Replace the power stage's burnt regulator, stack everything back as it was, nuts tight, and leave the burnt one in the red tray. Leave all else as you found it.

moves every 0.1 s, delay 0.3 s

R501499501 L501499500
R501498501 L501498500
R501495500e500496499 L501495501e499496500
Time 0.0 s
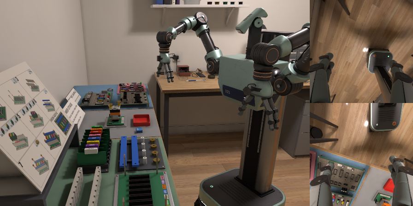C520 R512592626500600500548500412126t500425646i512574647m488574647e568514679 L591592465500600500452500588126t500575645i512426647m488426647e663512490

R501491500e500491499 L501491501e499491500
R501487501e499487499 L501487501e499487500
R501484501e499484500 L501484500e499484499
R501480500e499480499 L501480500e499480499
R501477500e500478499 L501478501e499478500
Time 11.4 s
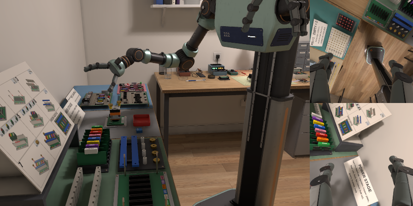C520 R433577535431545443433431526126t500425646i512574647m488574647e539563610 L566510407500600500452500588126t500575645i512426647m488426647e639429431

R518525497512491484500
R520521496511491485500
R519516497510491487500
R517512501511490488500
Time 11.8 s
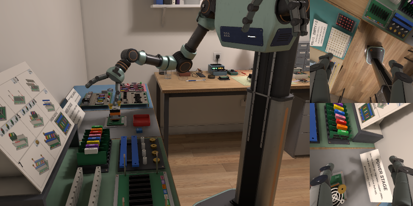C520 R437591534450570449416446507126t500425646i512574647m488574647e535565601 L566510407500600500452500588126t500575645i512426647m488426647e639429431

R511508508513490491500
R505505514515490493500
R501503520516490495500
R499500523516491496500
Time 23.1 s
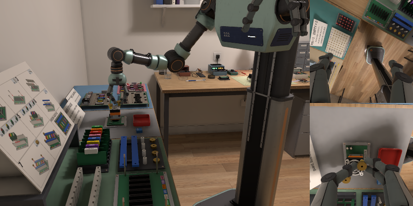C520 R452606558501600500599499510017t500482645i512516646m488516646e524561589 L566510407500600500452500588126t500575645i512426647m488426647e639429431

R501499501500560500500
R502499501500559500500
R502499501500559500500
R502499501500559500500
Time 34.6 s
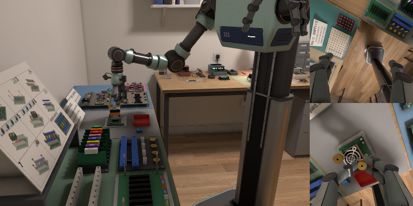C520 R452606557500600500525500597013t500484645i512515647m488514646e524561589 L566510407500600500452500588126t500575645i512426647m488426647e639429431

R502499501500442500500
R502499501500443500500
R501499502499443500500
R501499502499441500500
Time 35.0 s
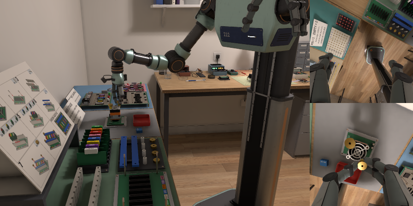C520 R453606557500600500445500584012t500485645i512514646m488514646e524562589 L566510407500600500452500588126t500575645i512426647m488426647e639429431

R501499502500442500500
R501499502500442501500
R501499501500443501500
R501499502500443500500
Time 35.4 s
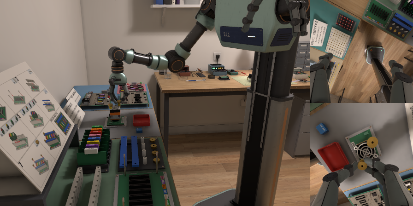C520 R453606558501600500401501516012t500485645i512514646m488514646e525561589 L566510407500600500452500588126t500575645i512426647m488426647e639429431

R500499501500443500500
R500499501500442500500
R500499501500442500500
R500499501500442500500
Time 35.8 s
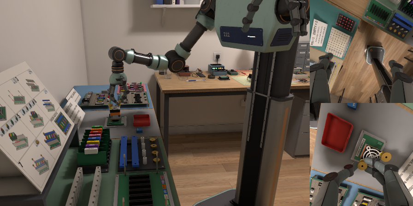C520 R453606558500600500421500439012t500485645i512514646m488514646e525562590 L566510407500600500452500588126t500575645i512426647m488426647e639429431

R500499501500441500500
R500499501500442500500
R500499500500442500500
R501499500500442500500
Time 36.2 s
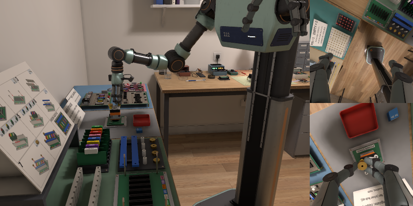C520 R452606558500600500492500400012t500485645i512514646m488514646e524561590 L566510407500600500452500588126t500575645i512426647m488426647e639429431

R501499500500442501500
R501499500500443501500
R501499500500442500500
R501499500500443500500
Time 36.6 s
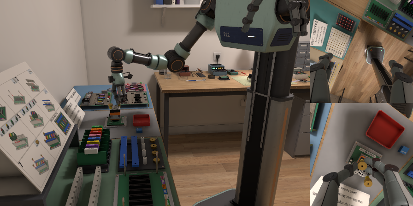C520 R452606558501600500567500426012t500485645i512514646m488514646e524561589 L566510407500600500452500588126t500575645i512426647m488426647e639429431

R501499500500449500500
R501499500500458500500
R501499501500476500500
R501499501
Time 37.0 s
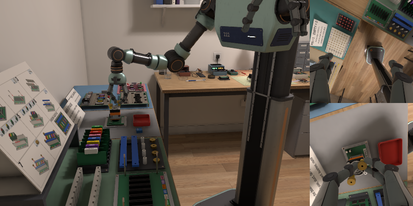C520 R452606558500600500600500499012t500485645i512514646m488514646e524561589 L566510407500600500452500588126t500575645i512426647m488426647e639429431

hold
hold
Rt500505498i500496498m500497499
R501499501500502500500t500501500i500499500m500499500
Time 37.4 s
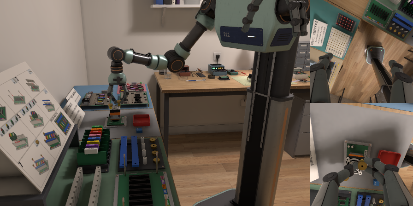C520 R452606558500600500596500528012t500485645i512514646m488514646e524561589 L566510407500600500452500588126t500575645i512426647m488426647e639429431

R501499501500506500500t500498500i500502500m500502500
R501499501500512500500t500497500i500503500m500503500
R501499501500524500500t500497500i500504500m500504500
R501499501500537500500t500496500i500505500m500505500
R501499502500547500500
R501499502500554500500
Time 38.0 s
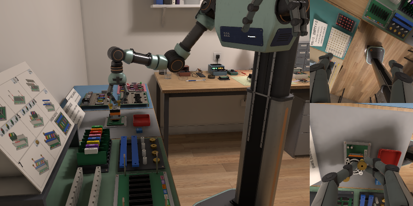C520 R452606558500600500598500519017t500482646i512516646m488516646e524561589 L566510407500600500452500588126t500575645i512426647m488426647e639429431

R501499501500557500500
R501499501500558500500
R501499501500559500500
R502499501500559500500
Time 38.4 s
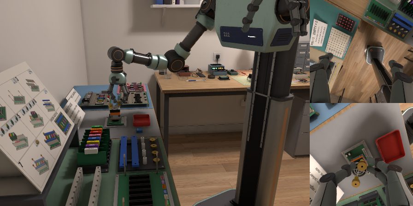C520 R452606558500600500590500457025t500479646i512520646m488520646e524561589 L566510407500600500452500588126t500575645i512426647m488426647e639429431

R502499501500558500500
R502499501500558500500
R502499501500558500500
R502499500500558500500
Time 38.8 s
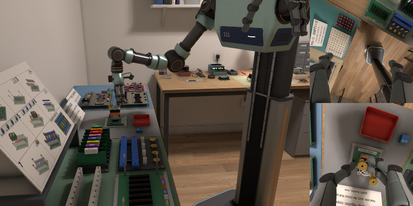C520 R452606558500600500528500404025t500478646i512521646m488521646e524561589 L566510407500600500452500588126t500575645i512426647m488426647e639429431

R502499500500559500500
R501499500500559500500
R501499500500558500500
R501499499500558500500
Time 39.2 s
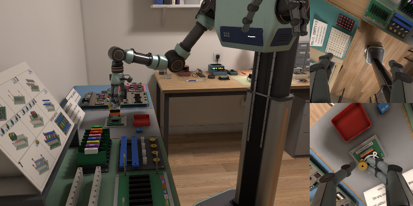C520 R453606558500600500448500414025t500478646i512521646m488521646e525561590 L566510407500600500452500588126t500575645i512426647m488426647e639429431

R501499499500558500500
R501499500500558500500
R501499500500558500500
R501499500500558500500
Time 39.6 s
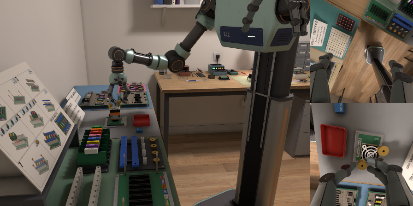C520 R453606558500600500402501482025t500478646i512521646m488521646e525561589 L566510407500600500452500588126t500575645i512426647m488426647e639429431

R500499499500559500500
R500499500500559500500
R500499500500558500500
R500499500500560500500
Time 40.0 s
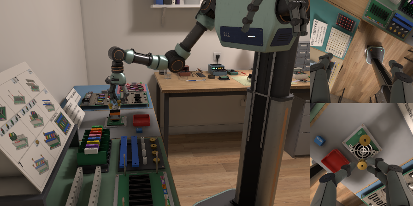C520 R453606558501600500420500560025t500478646i512521646m488521646e525561589 L566510407500600500452500588126t500575645i512426647m488426647e639429431

R500499500500560500500
R500499501500560500500
R500499501500557500500
R500499501500551500500
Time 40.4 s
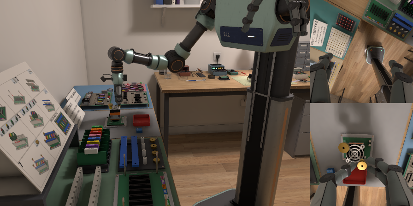C520 R453606557501600500493500600025t500478646i512521646m488521646e524561589 L566510407500600500452500588126t500575645i512426647m488426647e639429431

R500499501500542500500
R500499501500526500500
hold
R501499501500502500500
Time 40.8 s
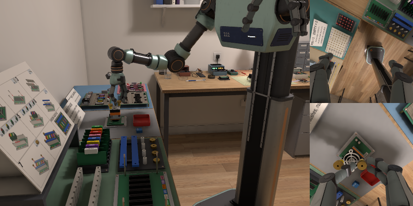C520 R452606557500600500568500574025t500478646i512521646m488521646e524561589 L566510407500600500452500588126t500575645i512426647m488426647e639429431

hold
hold
R501499501500499500500t500504500i500497500m500497500
Rt500506500i500495500m500496500
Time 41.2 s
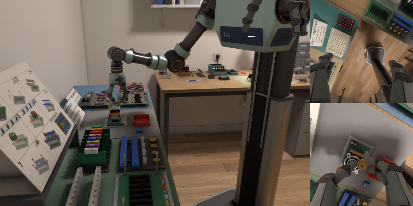C520 R452606558500600500583500556025t500478646i512521646m488521646e524561589 L566510407500600500452500588126t500575645i512426647m488426647e639429431

R501499500500498500500
R501499500500495500500t500506500i500495500m500496500
R501499500500483500500t500500499i500495500m500496500
R501499500500468500500i500495500m500496500
R502499500500455500500t500504499i500499500m500499500
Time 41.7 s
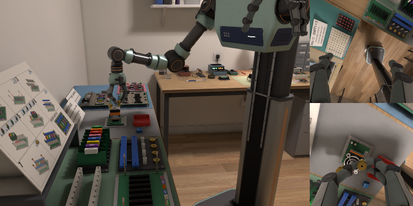C520 R452606558500600500582500557018t500483646i512517646m488518646e524561589 L566510407500600500452500588126t500575645i512426647m488426647e639429431

R502499500500447501500t500509497i500497498m500498499
R502500500500444501500t500513496i500494497m500495498
R502500501500443500500t500513495i500492496m500494497
R502499502500443500500i500491497
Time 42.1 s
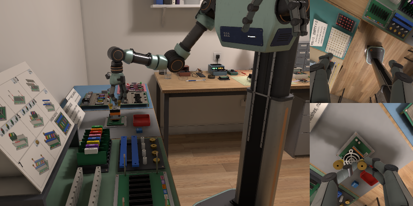C520 R452606557501600500552500585015t500483645i512515647m488515647e524561589 L566510407500600500452500588126t500575645i512426647m488426647e639429431

R502499502500443500500t500511496m500493498
R501499502500442500500
R501499502500442500500
R501499502500443500500
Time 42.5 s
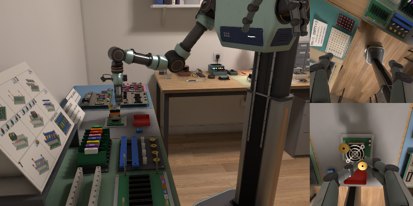C520 R453606557500600500474500597012t500485645i512515646m488515646e524562589 L566510407500600500452500588126t500575645i512426647m488426647e639429431

R501499502499443500500
R501499502499442500500
R500499502500442500500
R500499502500443501500
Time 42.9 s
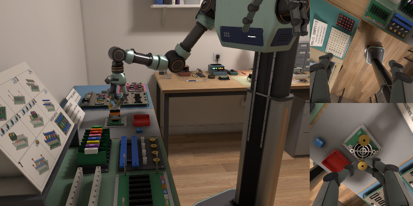C520 R453606558500600500411500546012t500485645i512515646m488515646e525562589 L566510407500600500452500588126t500575645i512426647m488426647e639429431

R500499501500441501500
R500499501500443500500
R500499501500443500500
R500499501500443500500
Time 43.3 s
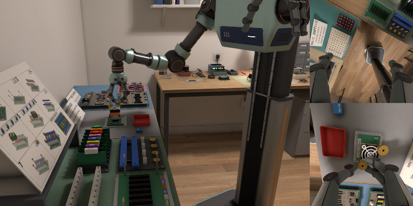C520 R453606558500600500406500465012t500485645i512515647m488515646e525562590 L566510407500600500452500588126t500575645i512426647m488426647e639429431

R500499500500441500500
R500499500500442500500
R500499500500443500500
R500499500500442500500
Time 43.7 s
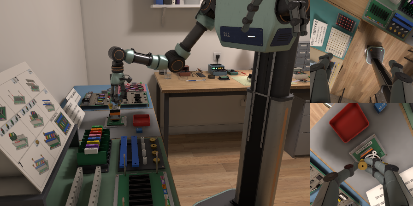C520 R453606558500600500462500408012t500486645i512515647m488515646e525561590 L566510407500600500452500588126t500575645i512426647m488426647e639429431

R501499500500443500500
R501499500500443500500
R501499500500442500500
R501499500500441500500
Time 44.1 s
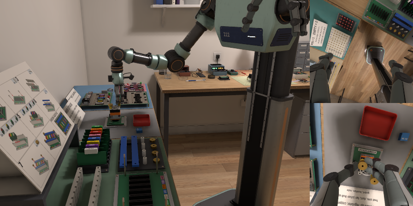C520 R452606558500600500543500410012t500486645i512515647m488515646e524561589 L566510407500600500452500588126t500575645i512426647m488426647e639429431

R502499500500444500500
R502499500500450500500
R502499500500459500500
R502499501500476500500
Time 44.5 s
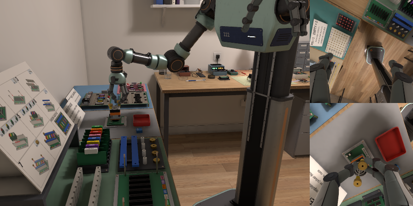C520 R452606558500600500595500470012t500485645i512515647m488515646e524561589 L566510407500600500452500588126t500575645i512426647m488426647e639429431

hold
R501499501500499500500
hold
Rt500508497i500494498m500495498
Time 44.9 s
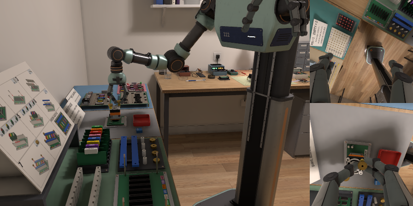C520 R452606558500600500596500527012t500485646i512515647m488515646e524561589 L566510407500600500452500588126t500575645i512426647m488426647e639429431

Rt500503499i500498499m500498499
R502499501500502500500t500499500i500501500m500501500
R501499501500506500500t500498500i500502500m500502500
R501499501500512500500t500497500i500503500m500503500
R501499501500524500500t500496500i500505500m500505500
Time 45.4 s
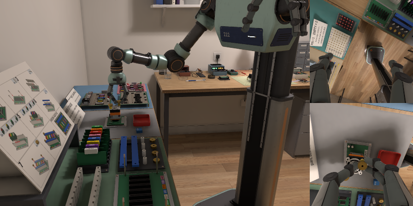C520 R452606558501600500596499527014t500485646i512515647m488515646e524561589 L566510407500600500452500588126t500575645i512426647m488426647e639429431

R501499502500537500500t500495500i500505500m500505500
R501499502500547500500i500503500m500503500
R501499501500554500500
R501499501500559500500
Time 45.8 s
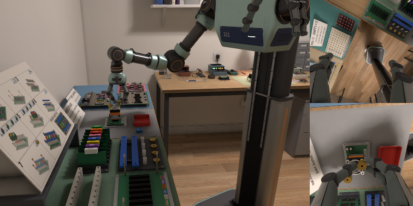C520 R452606558501600500600499502021t500480646i512519647m488519646e524561589 L566510407500600500452500588126t500575645i512426647m488426647e639429431

R501499501500559500500
R501499502500558500500
R502499501500557500500
R502499501500559500500
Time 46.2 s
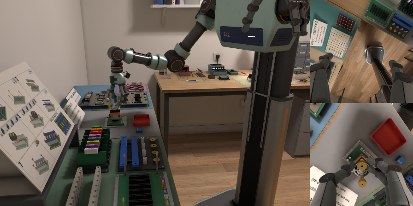C520 R452606558501600500572500430026t500477646i512521647m488521646e524561589 L566510407500600500452500588126t500575645i512426647m488426647e639429431

R502499501500559500500
R502498501500559500500
R502498500500558500500
R502499500500558500500
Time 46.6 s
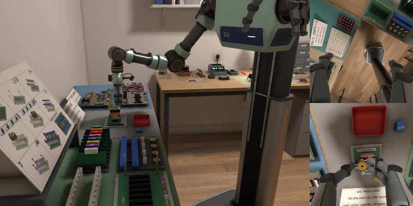C520 R453606558500600500497500400026t500477646i512521647m488521646e524561590 L566510407500600500452500588126t500575645i512426647m488426647e639429431

R502500500500558500500
R501499500500559500500
R501499499500559500500
R501499499500558500500
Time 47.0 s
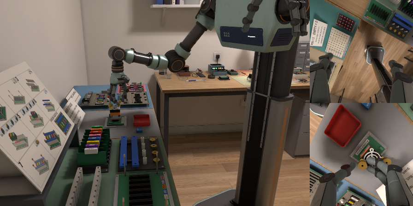C520 R453605558500600500425500434026t500477646i512521647m488521646e525561590 L566510407500600500452500588126t500575645i512426647m488426647e639429431

R501499499500559500500
R501498500500559500500
R500499500500559500500
R500499500500558500500
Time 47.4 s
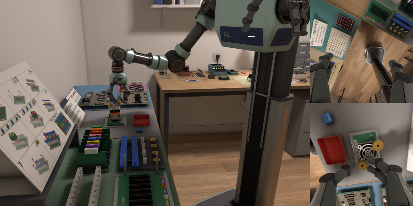C520 R453606558500600500401500513026t500477646i512521647m488521646e525562589 L566510407500600500452500588126t500575645i512426647m488426647e639429431

R500499500499558500500
R500498500500558500500
R500499500500559500500
R500499500500558500500
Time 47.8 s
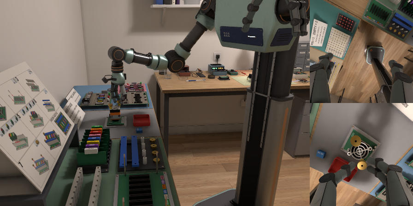C520 R453605557501600500443500582026t500477646i512521647m488521646e524561589 L566510407500600500452500588126t500575645i512426647m488426647e639429431

R500499501500559500500
R500498501500557500500
R500499501500552500500
R500499501500543500500
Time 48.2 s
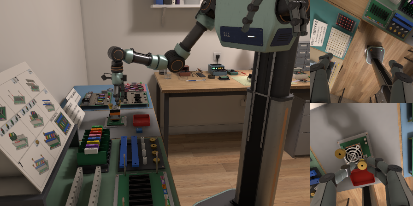C520 R452605557501600500524500597026t500477646i512521647m488521646e524561589 L566510407500600500452500588126t500575645i512426647m488426647e639429431

R500499501500527500500
R501499501500512500500
R501499501
hold
